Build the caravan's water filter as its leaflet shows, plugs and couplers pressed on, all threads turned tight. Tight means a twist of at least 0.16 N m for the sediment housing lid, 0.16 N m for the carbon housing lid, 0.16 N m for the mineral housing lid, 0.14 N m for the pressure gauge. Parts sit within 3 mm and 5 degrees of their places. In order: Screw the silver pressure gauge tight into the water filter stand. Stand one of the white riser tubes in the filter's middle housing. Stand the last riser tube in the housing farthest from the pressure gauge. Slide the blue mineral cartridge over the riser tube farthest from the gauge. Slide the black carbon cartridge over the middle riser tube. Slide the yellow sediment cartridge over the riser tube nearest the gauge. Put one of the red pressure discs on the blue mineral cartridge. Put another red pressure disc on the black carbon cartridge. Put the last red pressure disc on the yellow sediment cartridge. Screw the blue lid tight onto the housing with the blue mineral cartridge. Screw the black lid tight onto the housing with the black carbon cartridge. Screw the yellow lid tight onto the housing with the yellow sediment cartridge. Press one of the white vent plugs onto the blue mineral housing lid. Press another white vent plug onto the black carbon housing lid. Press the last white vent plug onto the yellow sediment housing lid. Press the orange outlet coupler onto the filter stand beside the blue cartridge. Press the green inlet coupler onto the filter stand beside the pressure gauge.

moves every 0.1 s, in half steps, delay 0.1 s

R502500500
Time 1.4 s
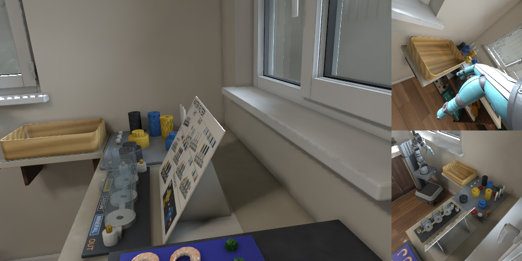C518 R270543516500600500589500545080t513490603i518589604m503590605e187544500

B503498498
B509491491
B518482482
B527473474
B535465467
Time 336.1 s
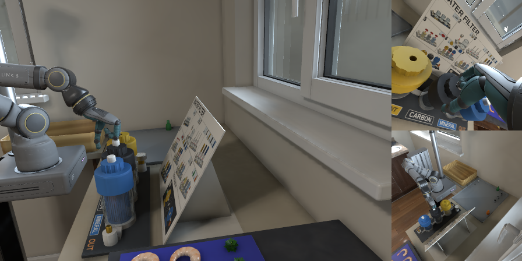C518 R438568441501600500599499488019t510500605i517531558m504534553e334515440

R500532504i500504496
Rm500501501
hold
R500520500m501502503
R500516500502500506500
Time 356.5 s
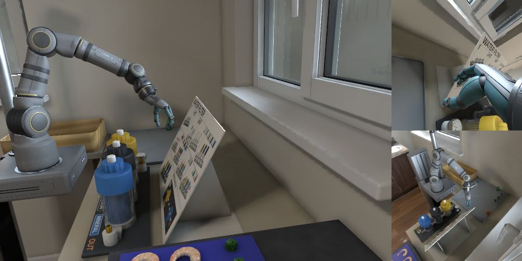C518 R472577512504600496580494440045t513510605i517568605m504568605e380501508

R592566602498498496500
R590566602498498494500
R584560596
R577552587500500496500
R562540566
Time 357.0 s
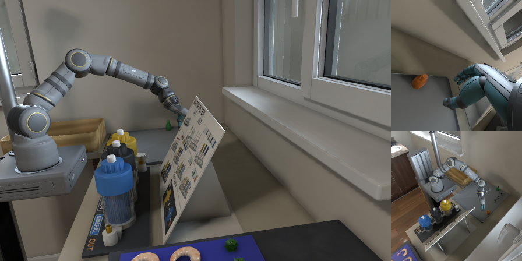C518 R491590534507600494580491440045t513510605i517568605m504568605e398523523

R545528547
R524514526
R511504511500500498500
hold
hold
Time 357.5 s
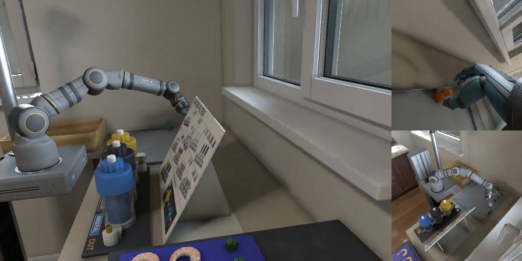C518 R498595543508600494580490440045t513510605i517568605m504568605e404534524

hold
hold
hold
R498498496
hold
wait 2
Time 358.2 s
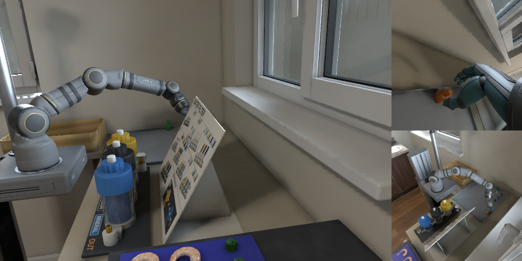C518 R498595543508599494580490440045t513510605i517568605m504568605e403533524

R500520496
R500542494
R500556494
R500552496
R500534496
hold
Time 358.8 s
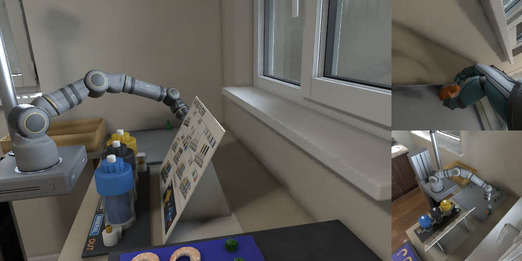C518 R498604542508599494580490440045t513510605i517568605m504568605e404537526

R500504498
hold
hold
Rt501506500i500494500m500494500
Rt502513500i500487500m500485500
R500498498
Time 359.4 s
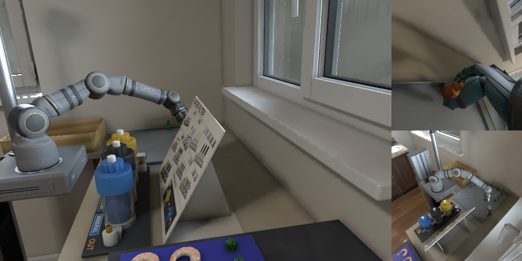C518 R498606542508599494580490440039t513513605i517565605m504565605e404537526

hold
Rt500504500m500496500
Rt500507499i500496500m499495499
Rt500510498i501495500m499493499
Rt500513497i501494499m500492498
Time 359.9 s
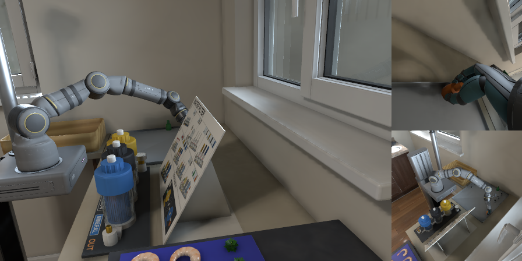C518 R498605542508599494580490440023t514520605i518557606m503555606e404537526

Rt500515496i500494498m501492497
Rt500517495i499493498m501492496
Rt500519494i499493497m502492494
hold
hold
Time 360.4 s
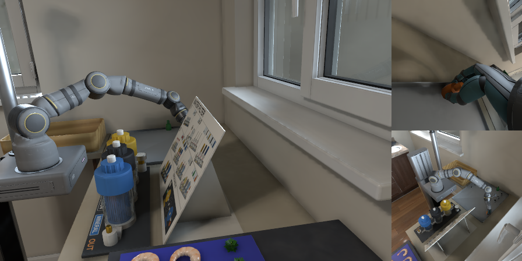C518 R498605542508599494580490440021t515521605i518556605m504555605e404537526

R500468498500498500500t496503500i499498501m499497501
R500432498500496500500t496504499m498496501
R500390496500492500500t496506499i498496500m497493501
R498366494500490500500t498509499i499495499m499491499
R497352488500490500500t499511498i499494498m501490497
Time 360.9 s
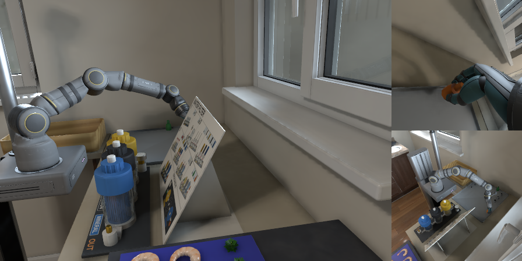C518 R498593542508599494581490443023t511520605i517556606m501555607e402529523

R493350480500488500500t501514497i501495497m503490494
R488352463500488500500
R483360447500488500500t500505499i501501500m502500498
R475372424500488500500t500508497i501502501m501500497
R468388404500486500500t500512496i501502502
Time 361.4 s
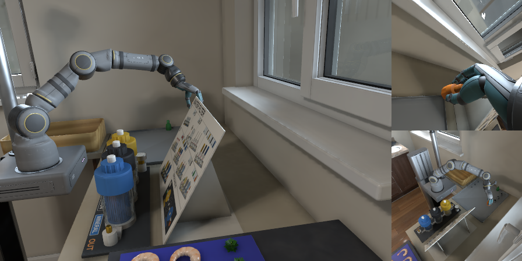C518 R496561535509599495586489450023t512520605i518556605m504555606e395512514

R461408385500486500500t501514495i500500501m500496497
R458424373500486500500t501514495i499497500m500492498
R454442367500486502500i498494499m500488498
R453452363500486502500
R451462361500486502500
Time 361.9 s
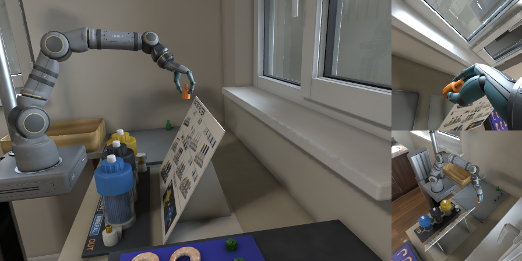C518 R487543509510599496591489460022t513523603i518559607m503557606e380497496

R451468359500486500500
R451476357500486500500
R451480357500486500500
R451484355500484500500
R451486355500484500500
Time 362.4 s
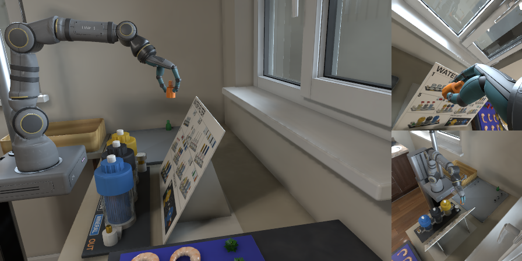C518 R476537478510599497595489470022t513523603i517558607m503556606e366492481

R451490355500484502500
R451492357500486502500
R451494357498486502500
R451494355498484500500
R451498355500484500500
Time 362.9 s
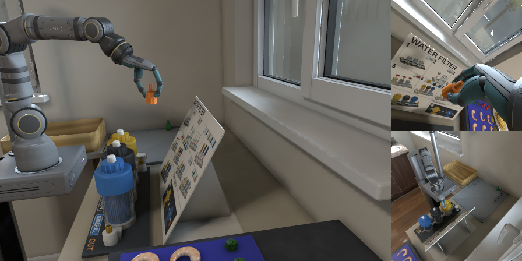C518 R465535446510599499598490481022t513523603i517558607m503556606e361492475

R451500355500484502500
R451498357498486500500e612514533
R453500357496484498500
R455508359496484498500
R455522359498484498500
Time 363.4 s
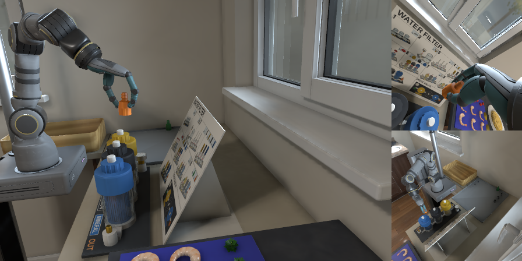C518 R454535415510600499599490493022t513523603i517558607m503556606e382496477

R460554375500486500500
R465584398502486500500
R476618434500488500500
R488636467500488498500e533534462
R497648490500488498500e534532476
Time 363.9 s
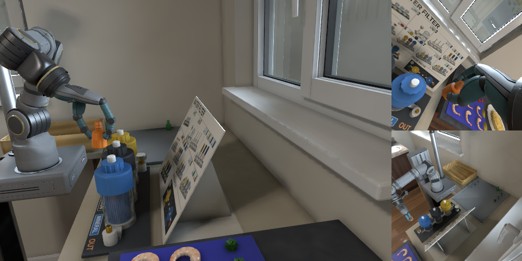C518 R446551392510600501599490504022t513523603i517558607m503556606e394506462

R500650498500488500500e536536476
R500642500500490500500e532538474
R498628502500490500500
R500602502
R500574500498494500500
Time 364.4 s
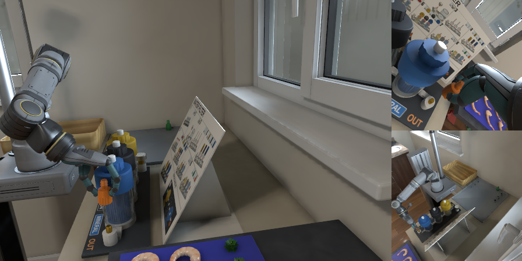C518 R446580391510599502599489512022t513523603i517558607m503556606e400512457

R500542500
hold
hold
R502498502
hold
hold
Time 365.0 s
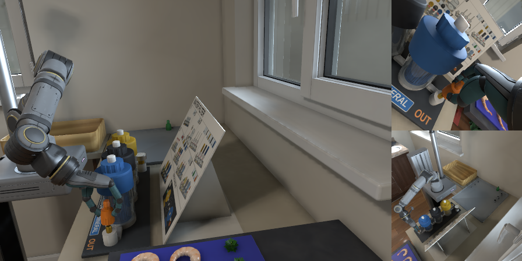C518 R446590391511599501598489514022t513523603i517558607m503556606e402516455

hold
hold
R502498502
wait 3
R494510500505500492500
R490518497509500485500
R488524497
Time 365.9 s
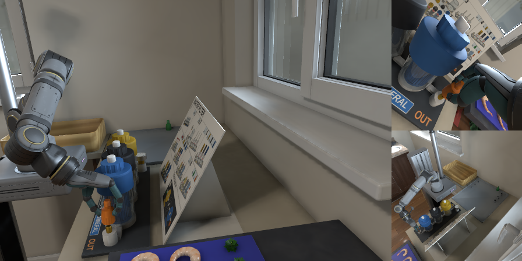C518 R445591392514599504598485514022t513523603i517558607m503556606e401516453

R494522498505500492500
R498524502
R500524502
R500518502
R500510500
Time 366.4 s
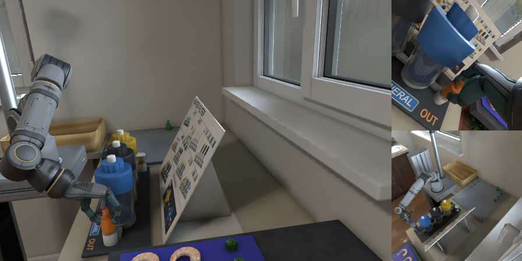C518 R444596392518598506597482514022t513523603i517558607m503556606e401518451

hold
hold
Rt500503500i500491498m500495498
Rt502517496i500482494m501490496
R500502500t503530488i499474489m501486494
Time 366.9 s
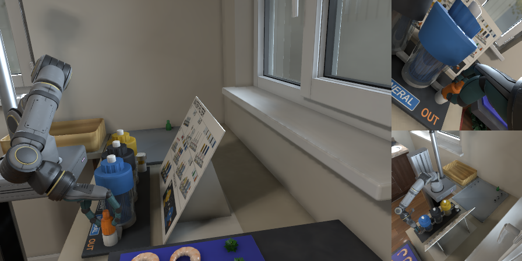C518 R445596392518598506597482514022t513522604i518556606m503556606e401518450

Rt504535484i499473488m501485493
Rm500485493
Rt507535483i494478490m500484493
R500506500t508535483i497476490
R500510498m502485494
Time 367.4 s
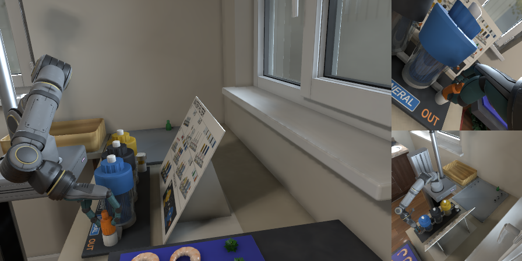C518 R445596392518598506597482514019t512523604i517555606m501555606e401518451

R500516498
R500522500i498473488
R500528500
R500530500
R500530500t503533485
